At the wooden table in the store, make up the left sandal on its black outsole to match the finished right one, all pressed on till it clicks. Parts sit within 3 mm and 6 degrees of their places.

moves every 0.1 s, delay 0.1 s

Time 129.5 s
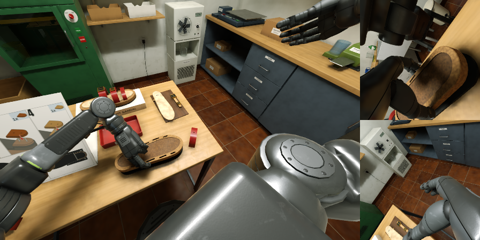C550 R572528359425552542562531572096t515488623i521606624m504606625r487607622l472604602e623540262 L465624307538591518456501590082t515501625i524406625m506404625r490458556l478459551e405582255 E462548

L500504500
L499505500
L499505501
L499505501
L499505500
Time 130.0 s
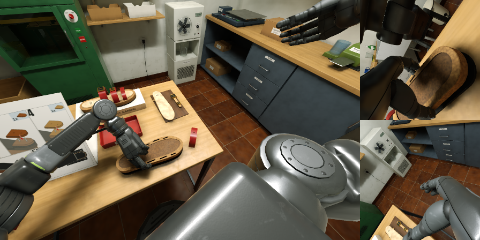C550 R572528359425552542562531572096t515488623i521606624m504606625r487607622l472604602e623540262 L466627308538591518456501590082t515501625i524406625m506404625r490458556l478459551e406583255 E462548

L498506499
L498505499
L499505500
L499505500
L499506500
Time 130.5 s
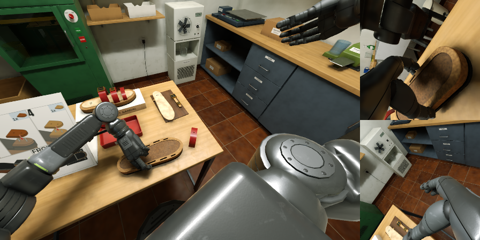C550 R572528359425552542562531572096t515488623i521606624m504606625r487607622l472604602e623540262 L466630308538591518456501590082t515501625i524406625m506404625r490458556l478459551e407584255 E462548

L499505500
L499506500
L499508500
L499510500
L499512500t503459497r500499500
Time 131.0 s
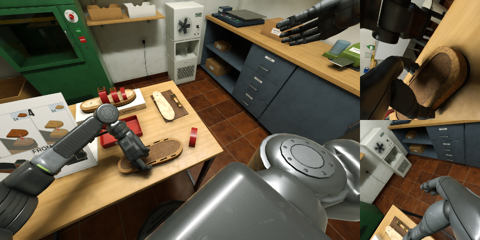C550 R572528359425551542562531572096t515488623i521606624m504606625r487607622l472604602e623540263 L466631308538591518456501590082t514502624i523406625m505404625r490458556l478459551e407585255 E462548

L499513500t503457496i499522500m500521498
L499515500
L499500501500500500500
Lt504458497m501520499
hold
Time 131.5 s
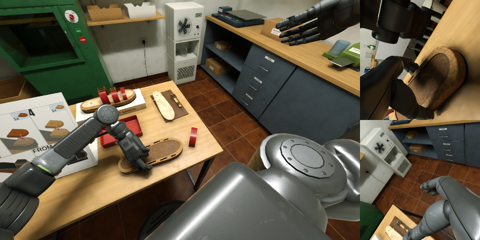C550 R572528359425552542562531572096t515488623i521606624m504606625r487607622l472604602e623540263 L465631308539591518456501590082t513502624i523406625m505404625r490457556l478459551e407585255 E462548

L499501500
hold
hold
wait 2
Ri501500500r500487501l500497502
Ri502500500m501500500r500460494l502476507
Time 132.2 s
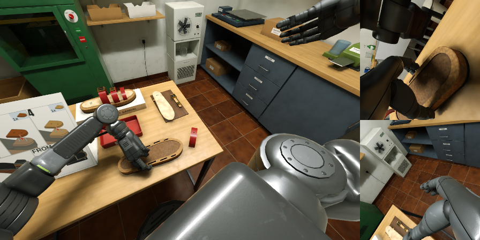C550 R572528359425551542562531572096t515488623i521606624m504606625r487606622l472604602e623540262 L466631308538591518456501590082t514502624i524406625m506404625r490457556l478459551e407585255 E462548

Rm502500500r502439468l506444494
Ri502500500m502500500r503449451l507439465
Rr502476453l504462454
Rr501495474l501490464
Rl500501488
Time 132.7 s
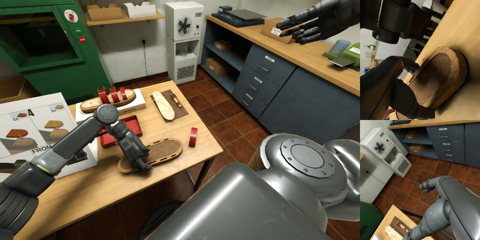C550 R572528359425551542562531572096t515488623i524605624m506606625r490540571l478538569e623540262 L466631308538591518456501590082t514502624i524406625m506404625r490457556l478459551e407585255 E462548

Rt500501500i500497501m500499500r500500497l501501495 Lt501462498i499519501m500518499
R494503502502496498500t500506501i500492501m500493500 L500501500500500501500t500483501i500509501m500508500
R487508504504491496500t500511501m500489500 L500499500t500501500i500499500m500500501
R478516508507485493500t500508501i500495500m500495500 Lt500501500m500499500
R472522511509480489500t500505500i500497500m500495500 Lt500501500i500498500m500498500
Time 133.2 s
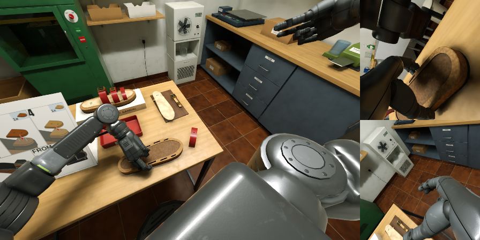C550 R569530359424553538557526578087t515496624i524597626m506598625r490540566l479539560e623543265 L466631308538591518456501590085t514504624i524405625m506403625r490457556l478459551e407585255 E462548

R467525512511478485500t500505501i500497500l500500499 L499492500t500501500i500498500m500498499
R465525512511478482500t500501500i500499500m500499500 L499481500t500503500i500496500m500496500
R466524511511478480500m500499500 L491469502500495505500t500508499i500491499m500492500r500501502l500501504
R466524510511479479500 L480462504499488511500t501506499r500502506l500501503
R467523510512479479500t500499500 L471462506499481516500m501496500r500501504l501502506e481468498
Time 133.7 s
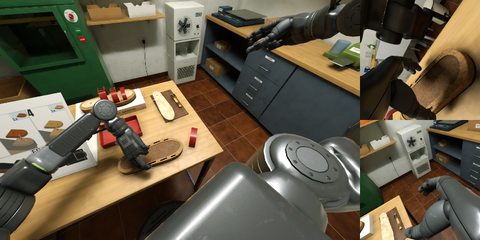C550 R553544364430569520526498596081t515499624i524595625m506596625r490540566l478539559e623546275 L464623308533593519452499588096t514511623i524396625m506396625r490458557l478459553e404580255 E462548

R467523510512479480500 L467466506500477518500l500500503e480466496
R467524510512479481500 L465471507500475518500r500500502l500500503
R467525509512479481500 L464473507501473517500l500500502
R467525509512477482500 L464473506502472516500r500500502
R467526509512475484500 L465473504503471515500r500500502
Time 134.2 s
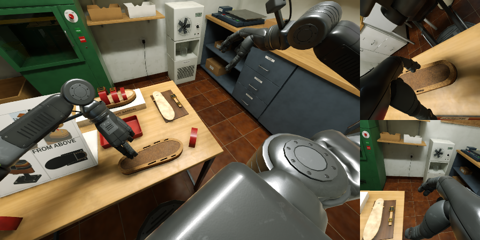C550 R538557369450586514485475596082t515499625i524595625m506595625r490540566l478539559e621546289 L446608312494597525424480561096t515512623i524394624m507394625r490459562l478460558e395565251 E462548

R467527510511474487500 L465474503503471513500r500500502l501500501
R466528510510473488500 L466475503504471512500r500500502
R466528510509472490500 L466475502505470510500
R466529511508471492500 L467475500505470509500r500501501l500501501e487477485
R466529511506470494500 L467475499506470508500r500501501
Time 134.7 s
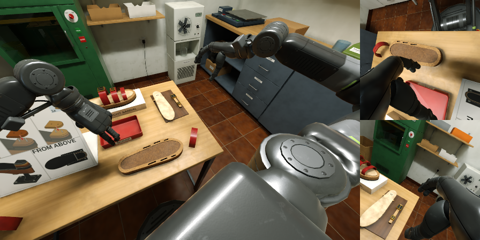C550 R522571374464593510439468572082t515499625i524595625m506595625r490540566l478539559e614547306 L428595313463591520410460516096t515512623i524394624m507394625r490459565l479460559e388554244 E462548

R465529511504469495500 L468475498507470508500
R466530511503469496500 L468476497508469506500
R465531511502469496500 L469475495508469505500
R465532511502469495500 L470476494508470504500
R464533511502469494500 L471476493509470504500
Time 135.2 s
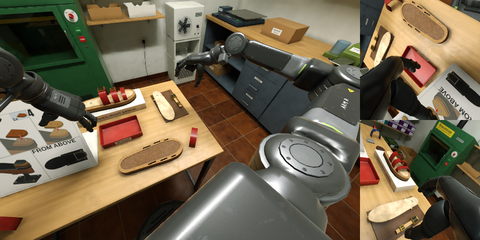C550 R505587379469595496409472529082t515499625i524595625m506595625r490540566l478539559e598552327 L412582311446584505421451464096t515512623i524394624m507394625r490460566l478461560e383546235 E462548

R464534511503470493500e446512541 L471477492510470503500
R463536510504470492500 L471476490511469503500
R463536510506470491500 L472476489512470502500e493488481
R464539509508471490500 L473477488512470501500e493488479
R467542508509474491500 L473478488513470500500
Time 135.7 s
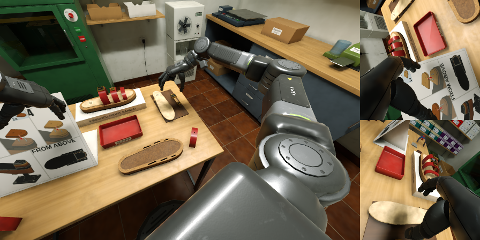C550 R488606384486599490404484477082t515499625i524595625m506595625r490540566l478539559e567559344 L398571306443582491453459422096t515512623i524394624m507394625r490460566l478461560e379541225 E462548

R472544506509479492500 L474479487513471500500
R482539504507486495500 L475478485514471500500
R493529501 L477478484515472499500
R500516500 L477480483516472499500
R501506499 L477480483516472499500
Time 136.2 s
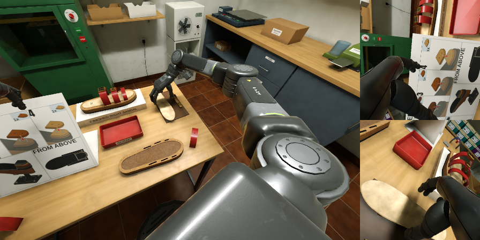C550 R479625387497600498412496452082t515499625i524595625m506595625r490540566l478539559e551566347 L386561300451586485498481402096t515512623i524394624m507394625r490460566l478461560e377539215 E462548

L476481482516473498500
L477481481517474498500
L477482479518473498500e497498478
L479483479519473499500
L479485478519474499500
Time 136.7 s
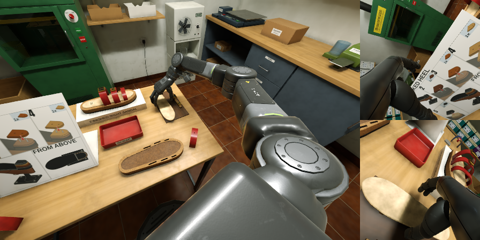C550 R479626387497600498412496452082t515499625i524595625m506595625r490540566l478539559e551566347 L374552291459591490544510411096t515512623i524394624m507394625r490460566l478461560e375538205 E462548

L480486477520475498500
L480489475520475498500
L482491474520476498500
L483499474520477499500
L485506475520478499500
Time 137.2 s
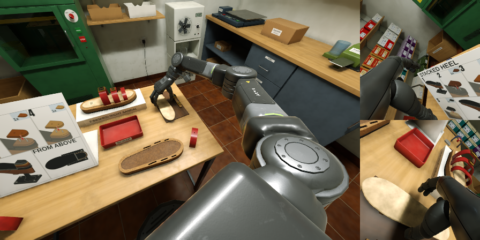C550 R479626387497600498412496452082t515499625i524595625m506595625r490540566l478539559e551566347 L365547280463593506576534445096t515512623i524394624m507394625r490460566l478461560e374542194 E462548

L489512481515484499500
L494511489508492500500
L498507496
L501503499500499500500
hold
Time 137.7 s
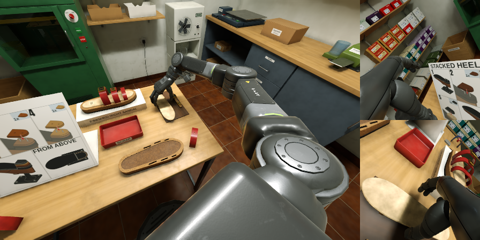C550 R479626388497600498412496452082t515499625i524595625m506595625r490540566l478539559e551566347 L361552274461591515584542466096t515512623i524394624m507394625r490460566l478461560e374546189 E462548

L501499499500500500500
hold
hold
hold
hold
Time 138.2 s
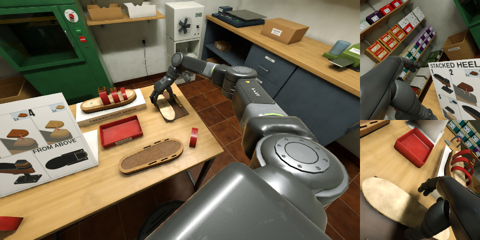C550 R479626387497600498412496452082t515499625i524595625m506595625r490540566l478539559e551566347 L361552274461591515585542466096t515512623i524394624m507394625r490460566l478461560e374546189 E462548

R501498499 L501499499
L502499498
hold
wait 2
R500505499
R500512500
